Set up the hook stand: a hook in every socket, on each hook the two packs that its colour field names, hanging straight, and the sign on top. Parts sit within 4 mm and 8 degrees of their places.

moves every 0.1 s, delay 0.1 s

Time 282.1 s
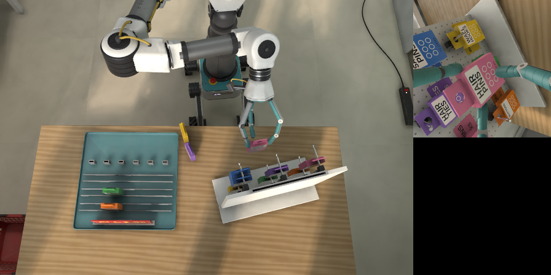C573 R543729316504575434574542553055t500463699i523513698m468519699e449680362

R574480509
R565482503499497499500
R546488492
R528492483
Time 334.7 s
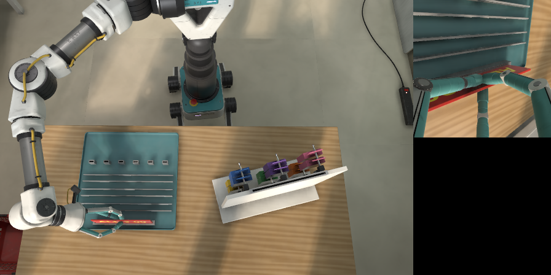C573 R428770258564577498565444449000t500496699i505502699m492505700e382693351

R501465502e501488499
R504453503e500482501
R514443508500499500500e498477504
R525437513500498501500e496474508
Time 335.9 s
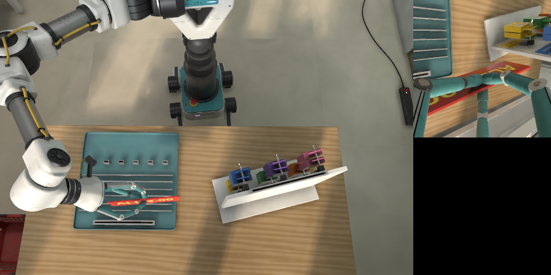C573 R458719271562578501569446453000t500496699i505502699m492505700e380671357

R559448520e520475492
R560450519500498500500e524475491
R563453518e528475489
R565456516500498500500e533475487
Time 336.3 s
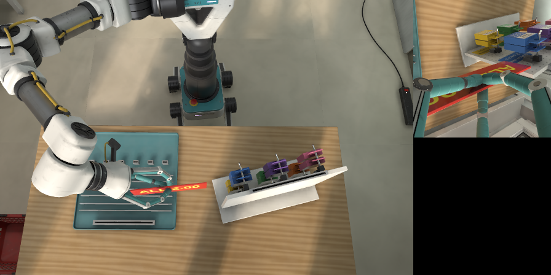C573 R477702277562579502570446454000t500496699i505502699m492505700e387662355

R568460513e538476485
R570465511500498500500e543477484
R574471508500498500500e548480483
R576476505500498500500e554482482
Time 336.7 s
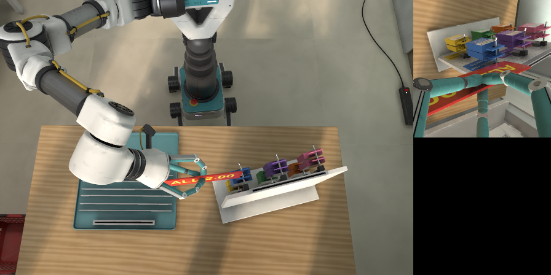C573 R500689281561579503572446455000t500496699i505502699m492505700e399653350

R578481503500497501500e560488481
R578484500500496501500e567491481
R579487498500494501500e575495482
R578490496500493501500e584500483
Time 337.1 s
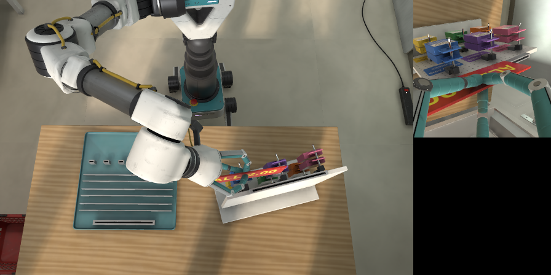C573 R526683281560580506574448458000t500496699i505502699m492505700e420647344

R575492494500491502500e593506489
R568497494499491502500
R549508496499493502500
R528516499499496501500
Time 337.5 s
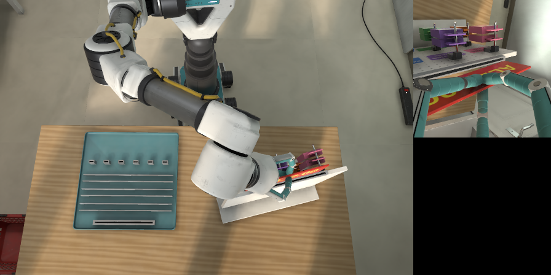C573 R551681279557581513579450466000t500496699i505502699m492505700e450647339

R510514500
R501507500
hold
hold
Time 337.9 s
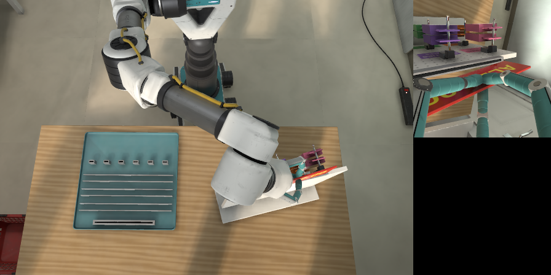C573 R555686279556582514580450468000t500496699i505502699m492505700e458651338

hold
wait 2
R501500502
hold
R501500502
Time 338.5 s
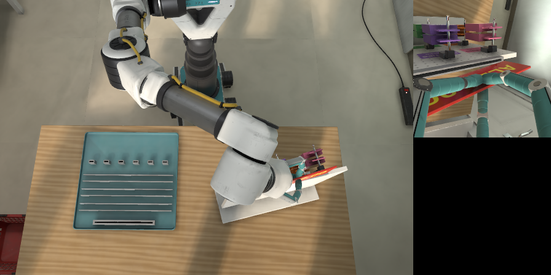C573 R555686279556581513580450468000t500496699i505502699m492505700e458651338

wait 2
R500500503501501501500
R500500503502503501500
R499501504503504501500
R498501505504505501500
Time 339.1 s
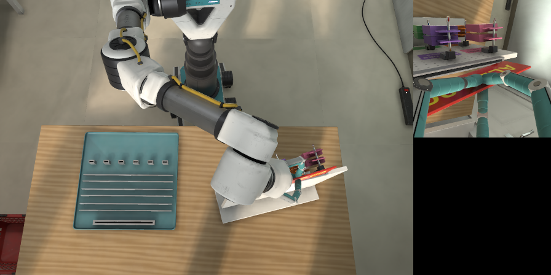C573 R555686279556582514580451466000t500496699i505502699m492505700e458651338

R498502505503504501500
R499503504
R501505502
R501506502
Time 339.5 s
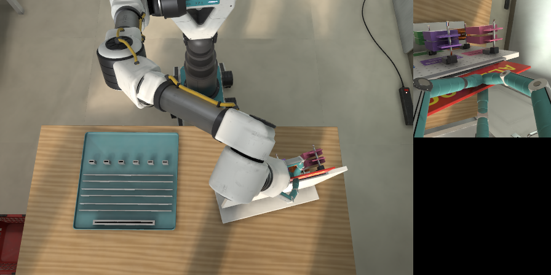C573 R554687280556582514579453461000t500496699i505502699m492505700e456651338

R501506501
R501505502
R502503502
R504502503e505500500
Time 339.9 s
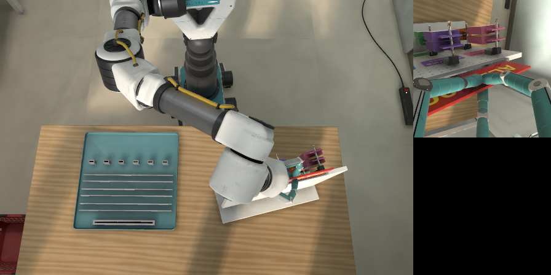C573 R554689280556582514579453461000t500496699i505502699m492505700e455652337

R505501503
R506500503
R504500503500500499500
R502502502501500498500
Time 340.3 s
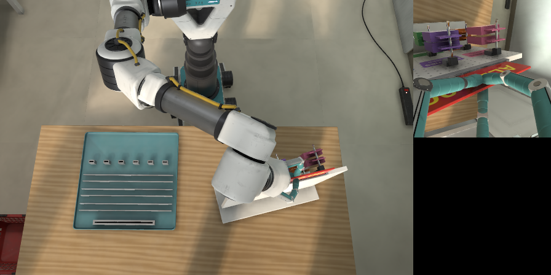C573 R555690280556582514579453461000t500496699i505502699m492505700e455651338

R500504501501500496500
R498505501501500496500
R498505501501500496500
R499504502501500496500
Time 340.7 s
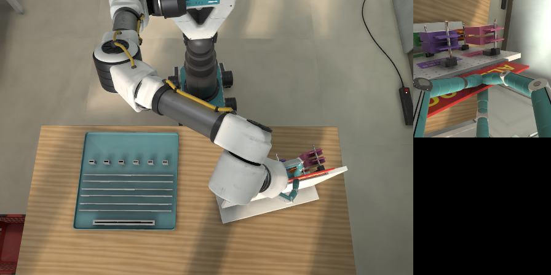C573 R555691280559580515577450460000t500496699i505502699m492505700e453652337

R499504501501500497500
hold
R500503501
R500502501
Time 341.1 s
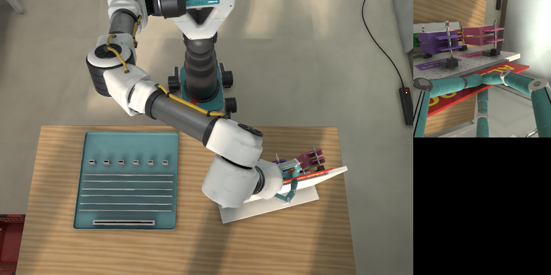C573 R555693280562577516575448460000t500496699i505502699m492505700e449654336

R499502502
hold
R500501502
R500501501
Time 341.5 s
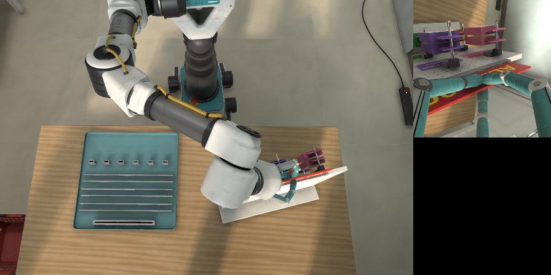C573 R554694280562577516575448460000t500496699i505502699m492505700e449655335

R501502501
R501503501
R501499501
hold
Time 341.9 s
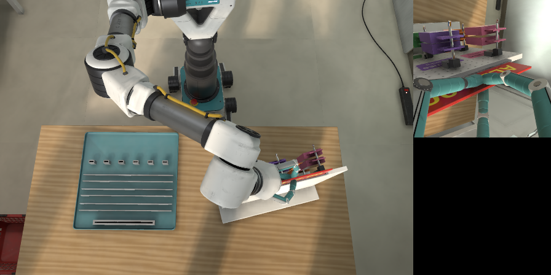C573 R554694280562577516575448460000t500496699i505502699m493506699e448655335

hold
R501499502
hold
hold
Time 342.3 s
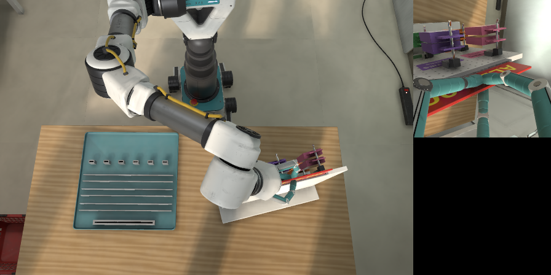C573 R554694280562577516575448460000t500496699i505502699m493506700e448655335

Rt500511495i486492493m515489493
Rt500504499i494497498m506496498
Rt500499500i501500500m499500500
Rt500499500i501501500m499501500
Rt500498500i501501500m499501500
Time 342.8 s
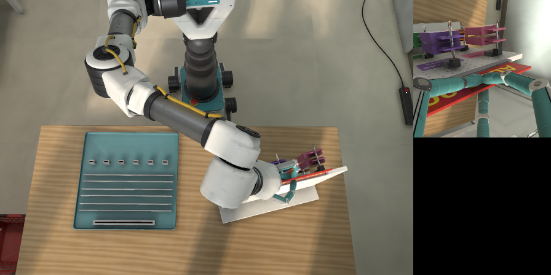C573 R554694280562577516575448460003t500494699i506503700m491507700e448655335

Rt500498500i501501500m499501500
Rt500495500i504503500m496502500
Rt500489500i509506500m491504499
Rt500487500i511507500m490504499
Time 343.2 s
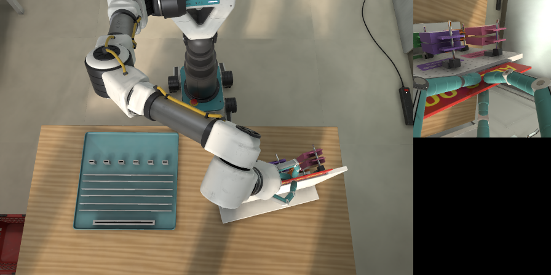C573 R554694280562577516575448460011t500490699i509505699m488509700e448655335

Rt500490500m494502500
hold
hold
Ri501500500
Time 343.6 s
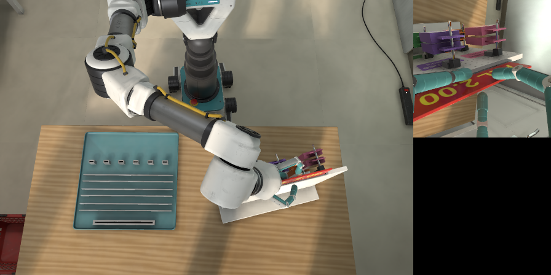C573 R554694280562577516575448460032t500478699i519511700m480512700e448655335

hold
hold
hold
hold
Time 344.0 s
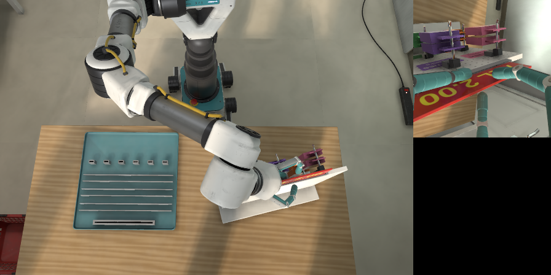C573 R554694280562577516575448460032t500478699i519511700m480512700e448655335

hold
R496493501
R490486499
R482476497
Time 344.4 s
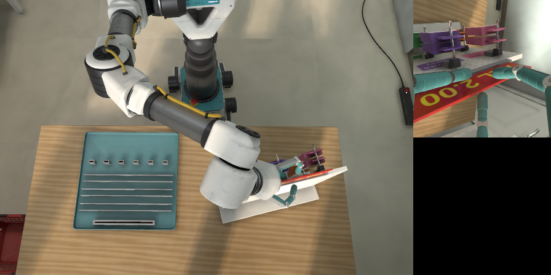C573 R553692279562577516575448460032t500478699i519511700m480512700e448654336

R477469499
R475463514e480484509
R476461533
R479461550e453483514
